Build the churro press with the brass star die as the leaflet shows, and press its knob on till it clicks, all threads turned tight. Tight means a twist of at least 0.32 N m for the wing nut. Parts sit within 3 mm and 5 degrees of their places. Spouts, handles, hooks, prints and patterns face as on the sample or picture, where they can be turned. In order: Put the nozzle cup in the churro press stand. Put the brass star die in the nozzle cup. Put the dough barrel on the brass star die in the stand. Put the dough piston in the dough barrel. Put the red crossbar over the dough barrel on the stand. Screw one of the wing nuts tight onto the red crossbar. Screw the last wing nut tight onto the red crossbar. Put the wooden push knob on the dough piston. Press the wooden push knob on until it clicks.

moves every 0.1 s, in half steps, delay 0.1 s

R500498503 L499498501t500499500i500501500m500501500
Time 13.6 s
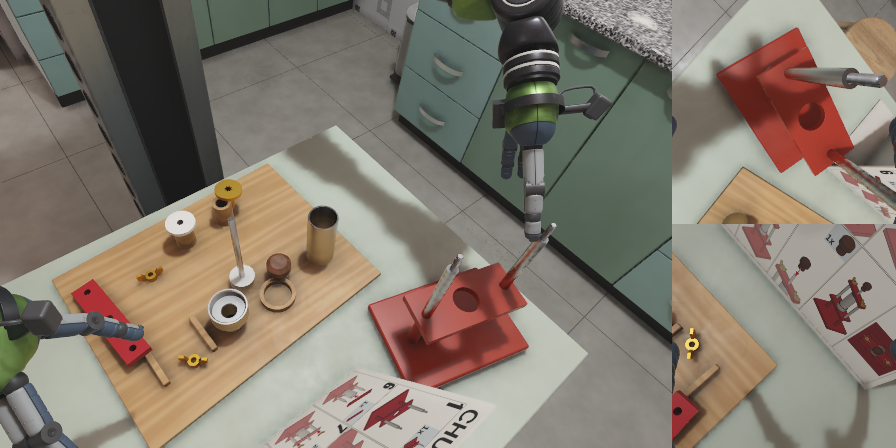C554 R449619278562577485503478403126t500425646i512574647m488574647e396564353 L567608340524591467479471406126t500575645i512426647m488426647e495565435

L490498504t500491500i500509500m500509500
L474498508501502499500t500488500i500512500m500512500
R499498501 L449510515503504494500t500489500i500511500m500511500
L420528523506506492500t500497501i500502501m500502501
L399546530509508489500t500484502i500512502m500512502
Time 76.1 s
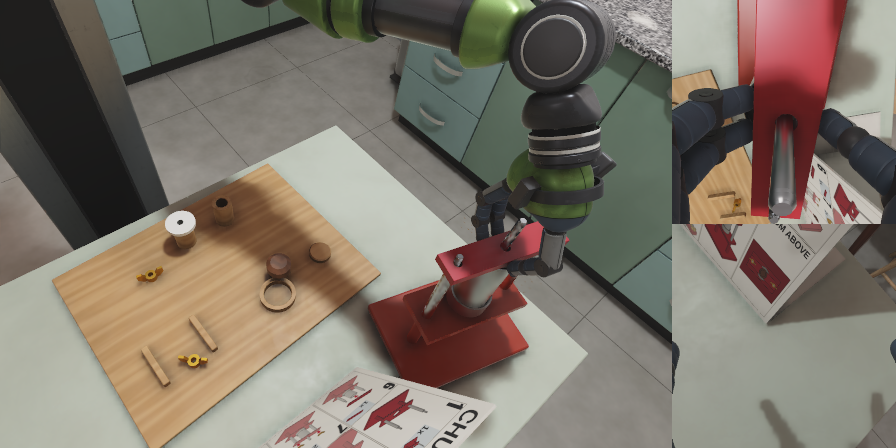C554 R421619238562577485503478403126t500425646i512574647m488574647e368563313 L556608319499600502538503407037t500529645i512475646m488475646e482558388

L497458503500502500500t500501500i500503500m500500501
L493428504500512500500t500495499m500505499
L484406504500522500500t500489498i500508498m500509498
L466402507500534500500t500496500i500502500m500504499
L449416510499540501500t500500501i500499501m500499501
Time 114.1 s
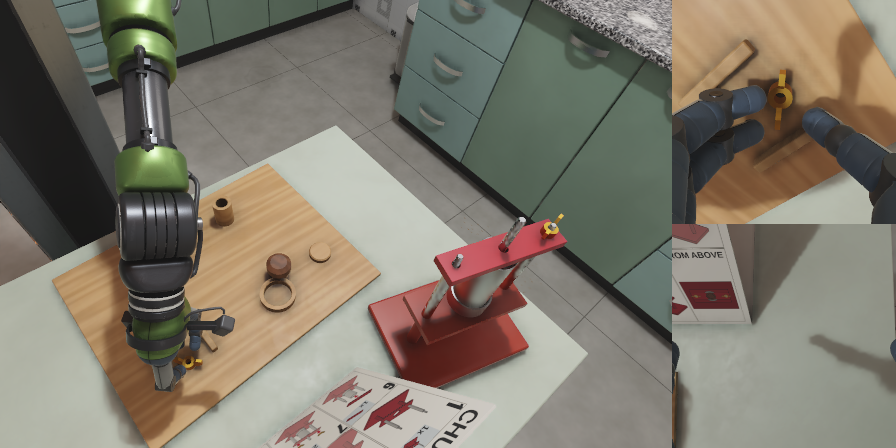C554 R416614235540582459428499430126t500425646i512574647m488574647e361569330 L455658300500600501494501400023t500520646i512481647m488481647e438564393

hold
hold
hold
hold
hold
L498500504
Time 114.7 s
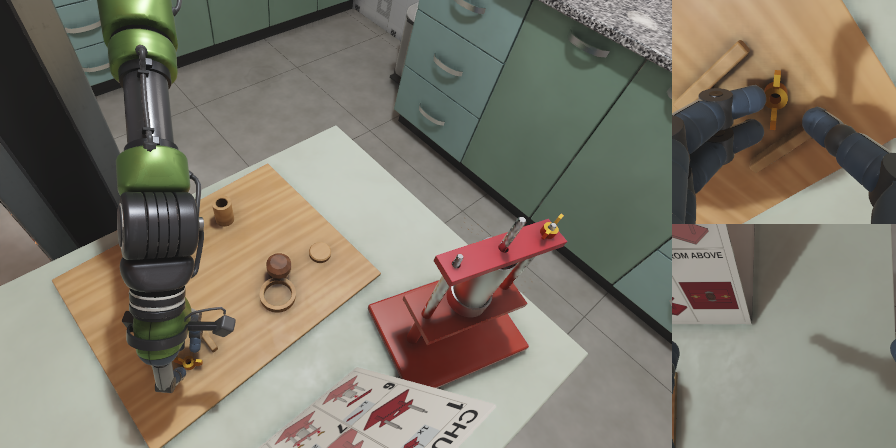C554 R416614235540582459428499430126t500425646i512574647m488574647e361569330 L454658300500600500494500400023t500520646i512481647m488481647e438565394

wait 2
L499518506500502500500
L498534508t500495500i500504500m500504500
L498542508t500494500i500505500m500505500
L500536504t500494500i500505500m500505500
L501522502t500494500i500505500m500505500
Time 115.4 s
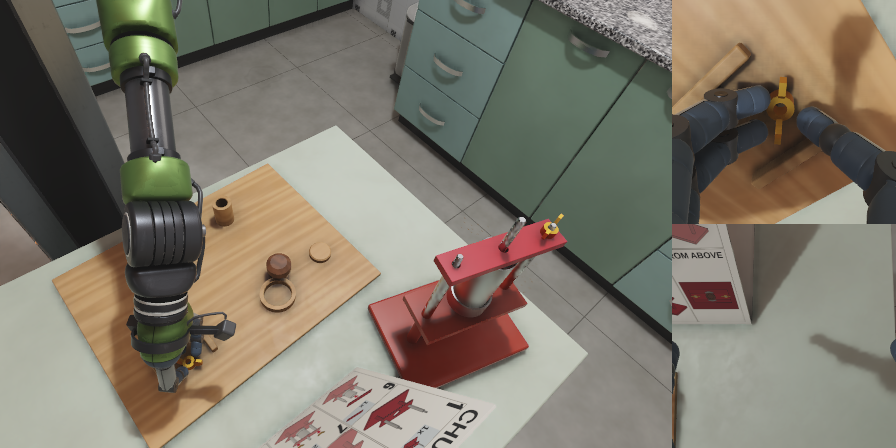C554 R416614235540582459428499430126t500425646i512574647m488574647e361569330 L454664301500600500493500400013t500515646i512485647m488485647e439563390

Lt500494500i500505500m500505500
L499504506t500501500i500501500m500505500
Lt500498499i500502499m500501499
Lt500495498i500504498m500503499
Lt500491497i500506498m500504498
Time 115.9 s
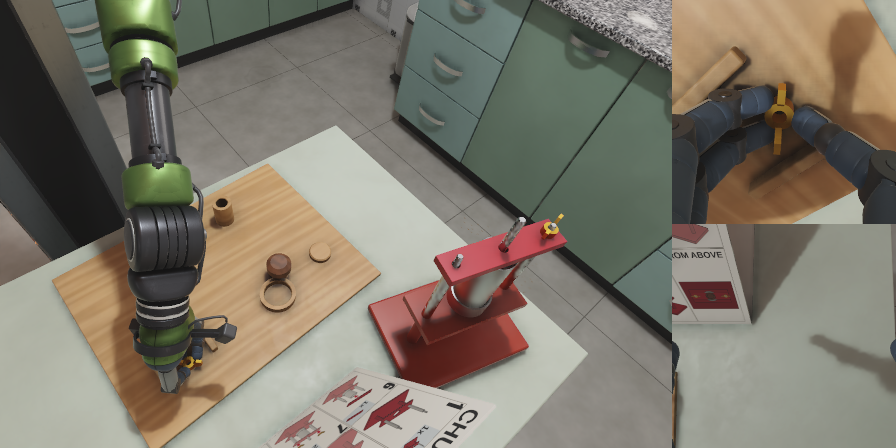C554 R416614235540582459428499430126t500425646i512574647m488574647e361569330 L454665301500600500493500400010t500513646i512485647m488488647e439563389

Lt500489496i500508498m500506498
L500500507i500508497
L500486507
L503466505
L517436504500496500500i500509497
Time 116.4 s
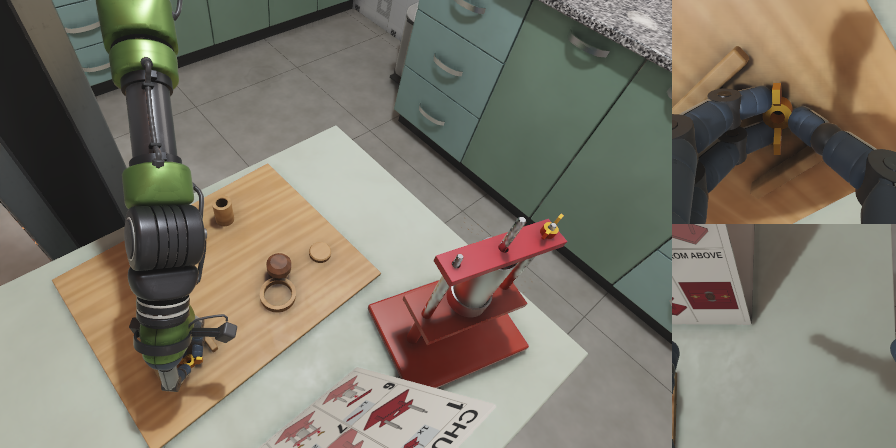C554 R416615235540582459428499430126t500425646i512574647m488574647e361569330 L454663301500600500493500400007t500511645i512485647m488489646e438564391

L533416507500490500500
L555404512500484500500
L574404514500480500500
L587408517500476500500
L595412517500476500500
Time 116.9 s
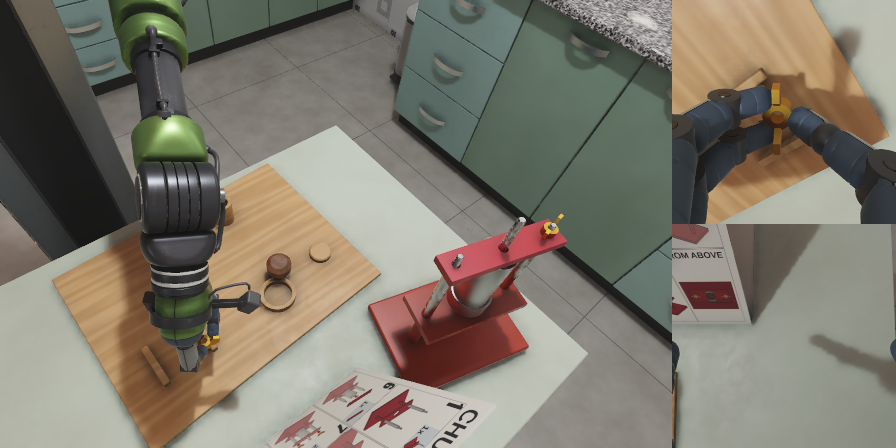C554 R416614235540582459428499430126t500425646i512574647m488574647e361569330 L467644303500600500504500400007t500511645i512485647m488489646e439566400

L597416518500476500500
L600420518502476499500
L602422517502474499500
L605424518502474499500
L605426518500476500500
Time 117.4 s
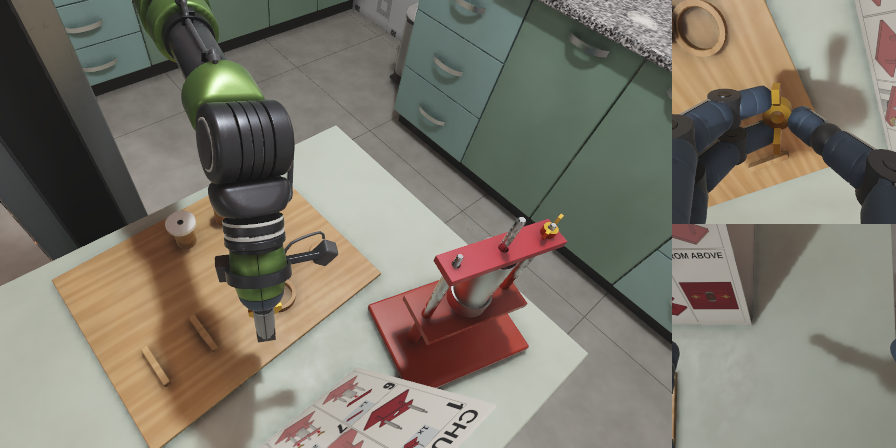C554 R416614235540582459428499430126t500425646i512574647m488574647e361569330 L489627306500600500523500403007t500511645i512485647m488489646e444566399

L607428519499476498500
L607430519499476498500
L607430519499476498500
L607430519500476500500
L608432520500476500500
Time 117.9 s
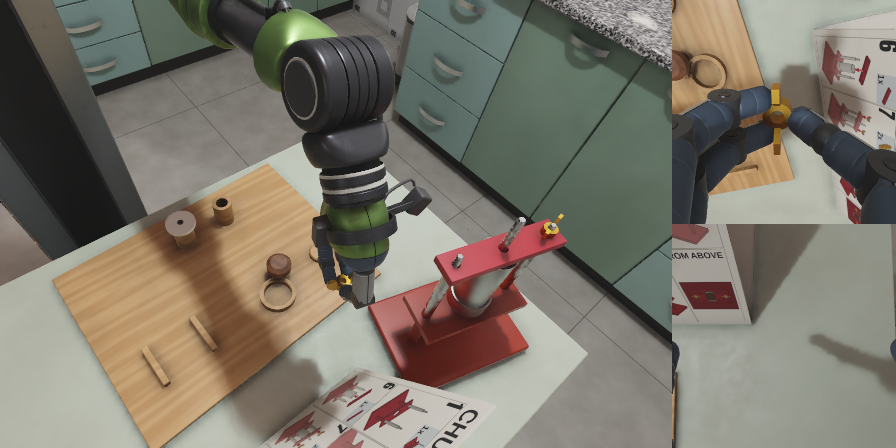C554 R416614235540582459428499430126t500425646i512574647m488574647e361569330 L513611310500600499541499409007t500511645i512485647m488489646e453563395

L607434519500478500500
L600440518502480499500
L582450516502486499500
L558464512
L532478508500496500500
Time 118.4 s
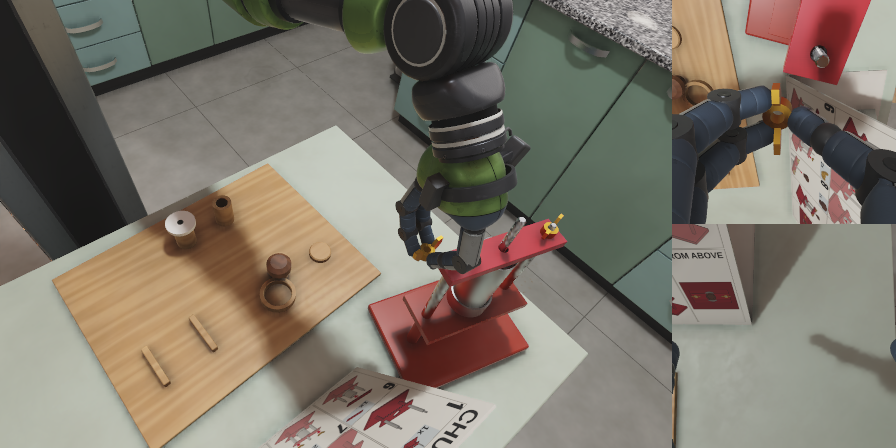C554 R416614235540582459428499430126t500425646i512574647m488574647e361569330 L533600313500600500552500415007t500511645i512485647m488489646e464557389

hold
hold
hold
hold
L503500501
L509500499502500499500
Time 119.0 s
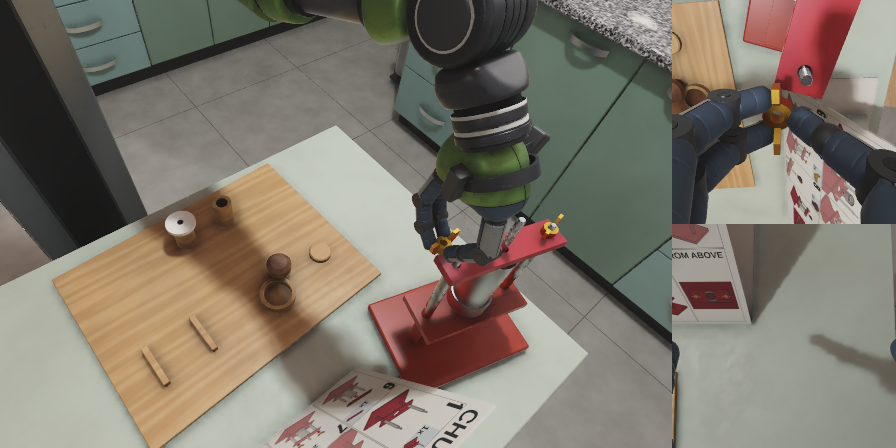C554 R416614235540582459428499430126t500425646i512574647m488574647e361569330 L535598313500600500553500415007t500511645i512485647m488489646e465556389

L513498499
L513498499503500501500
L513498499
L512498500503500501500
L512498500
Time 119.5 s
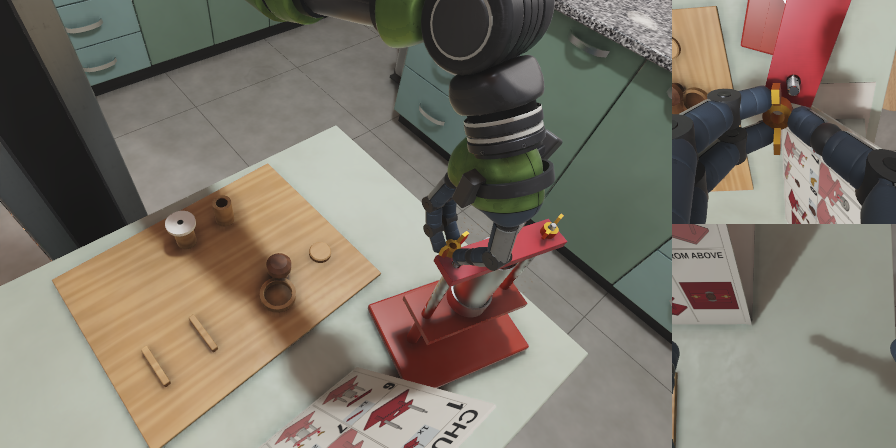C554 R416614235540582459428499430126t500425646i512574647m488574647e361569330 L538598312499600502553502415007t500511645i512485647m488489646e468554387

L512500500
L512502500502500499500
L512504500
L507508500503500501500
L503512501
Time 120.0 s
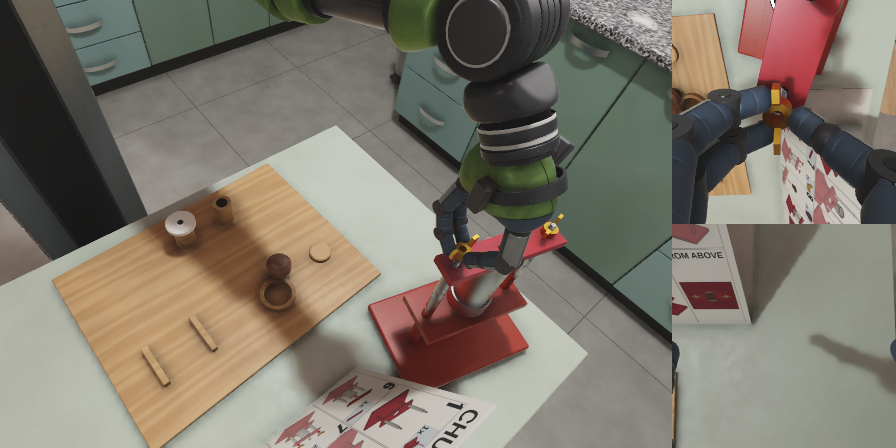C554 R416614235540582459428499430126t500425646i512574647m488574647e361569330 L541599312500600503553503415007t500511645i512485647m488489646e470553385

L499512503
L498512504
L498512504
L499512503
L498514501
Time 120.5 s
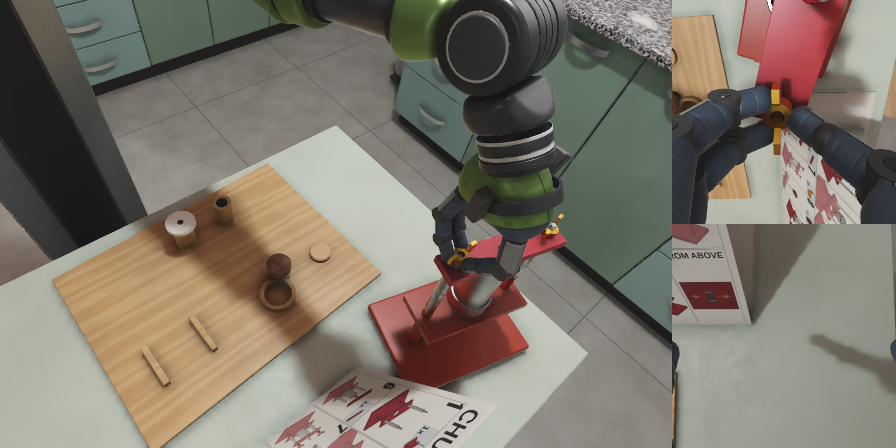C554 R416614235540582459428499430126t500425646i512574647m488574647e361569330 L541602312499600504553504415007t500511645i512485647m488489646e470552385

L498514501
L498512501
L499498503t500493497m500506498
hold
hold
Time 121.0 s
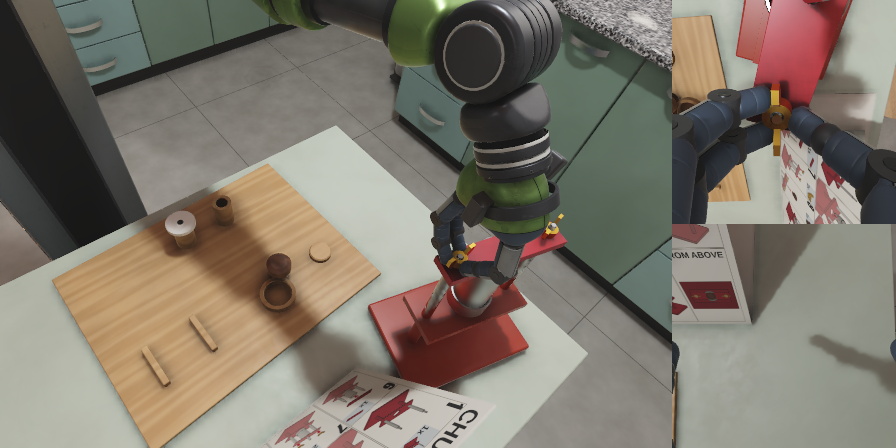C554 R416614235540582459428499430126t500425646i512574647m488574647e361569330 L541603312499600504553504415007t500511645i512485647m488489646e470552385

hold
hold
hold
L498498504496500498500t500495498i500506498m500504498
L497496507494500494500t500499500i500501500m500501500
L493494507498500489500t500501500i500499500m500499500
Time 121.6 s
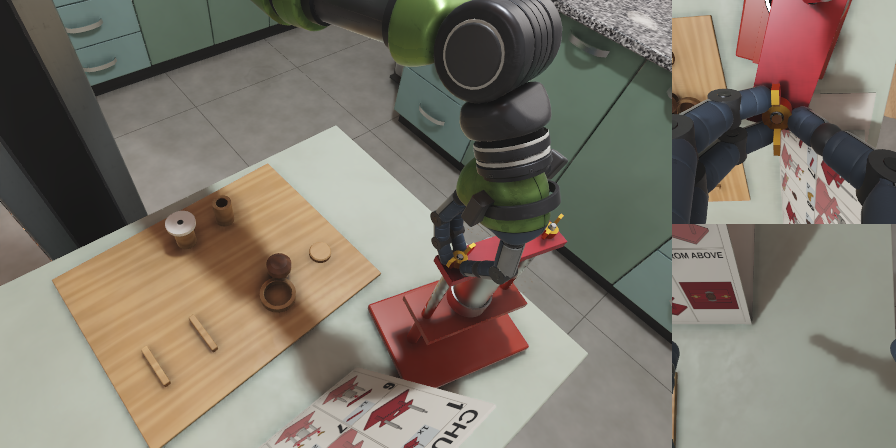C554 R416614235540582459428499430126t500425646i512574647m488574647e361569330 L541603312500600502553502415008t500512645i512485647m488489646e469553386

L489490505503500486500t500502500i500497500m500497500
L482490502509500485500t500503499i500496500m500496500
L475488502509500485500t500505499i500494500m500494500
L457492511507504488500t500515499i500487500m500486500
L444496524505508492500t500515500i500491500m500487500
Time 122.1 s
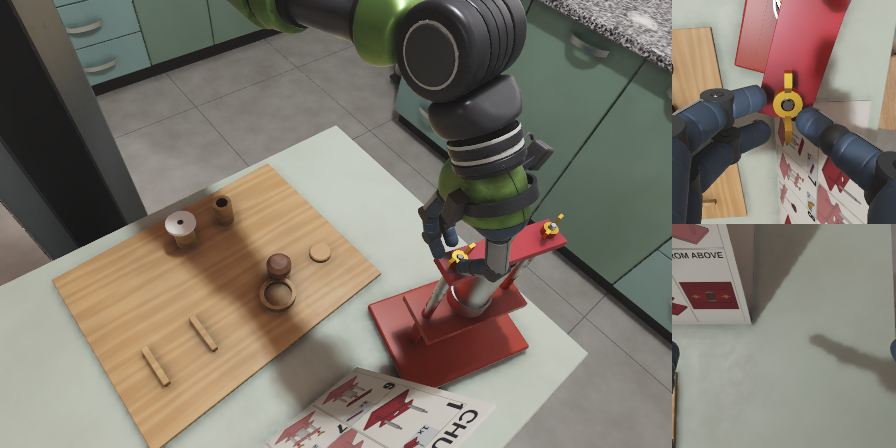C554 R416614235540582459428499430126t500425646i512574647m488574647e361569330 L537601313511599506553500415023t500520645i512478647m488482647e463557388

L451500546502510496500t500510500
L474500562502510499500t500503500
L510500570502510499500t500499500
L541500559502510499500t500498500
L563500531502510499500t500497500
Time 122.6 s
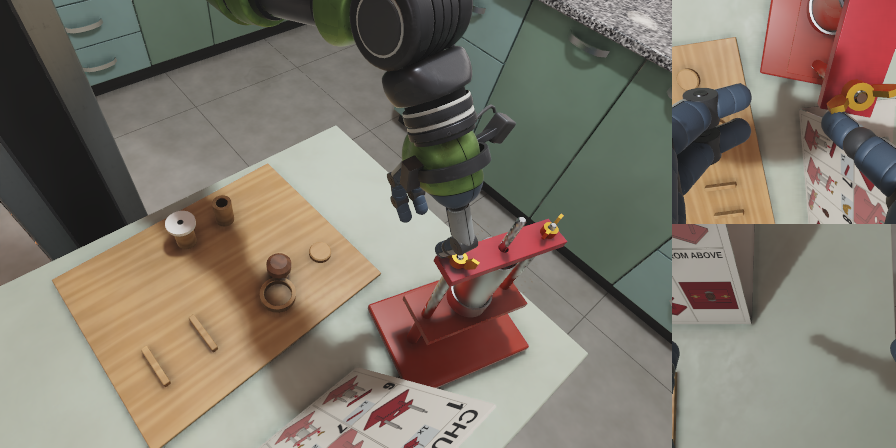C554 R416614235540582459428499430126t500425646i512574647m488574647e361569330 L533602324514599507546500411042t500531645i512472647m488472647e457562396

L570500498500510500500t500497500
L554498462500508500500
L528500441499508498500
L492498436501510497500
L460500450501510497500t500503501
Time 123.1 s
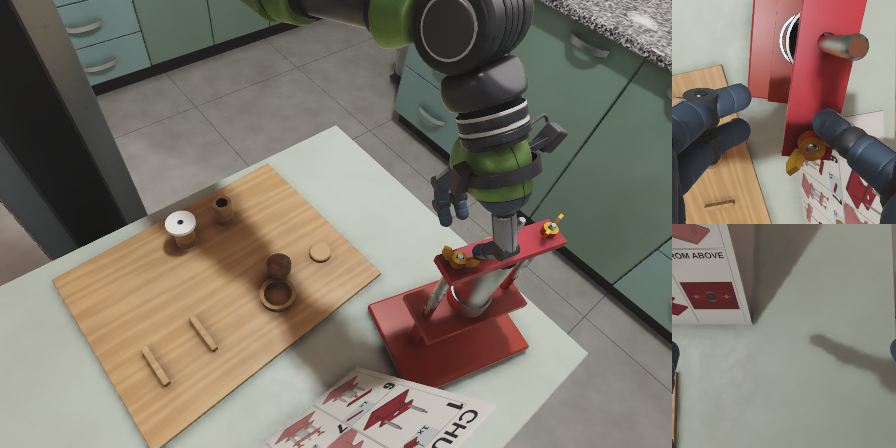C554 R417614235539582459428499430126t500425646i512574647m488574647e361569330 L543602317515599506539500408038t500527645i512472647m488472647e465556390

L438498478501510497500
L431498511499510498500t500503501
L447498544499510498500t500501500
L474500567500510500500
L514500570502510499500
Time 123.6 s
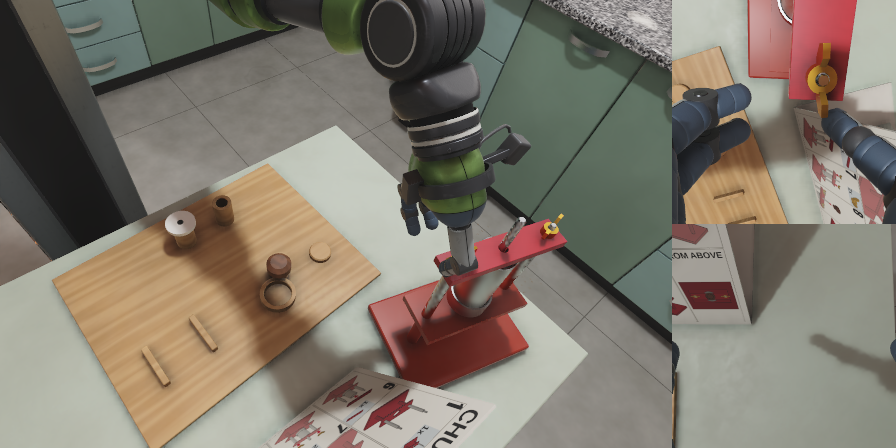C554 R416614235540582459428500430126t500425646i512574647m488574647e361569330 L532602319517598505532499405043t500532646i512472647m488472647e458561395

L544500557502510499500t500496499
L565500527502510499500
L571500495502510499500t500496499
L553498461501510497500
L527498439499510498500
